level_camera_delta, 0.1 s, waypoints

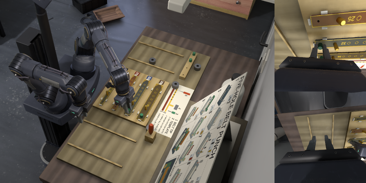R -246 1328 954, 0 100 0, 43 0 90, 30. L -38 1461 1103, 18 98 -13, 57 0 82, 16. Base. Camera 1524, 0 77 64, 100 -1 0

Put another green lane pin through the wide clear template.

R500500500500499499500 L500501500501500500518 B501501500
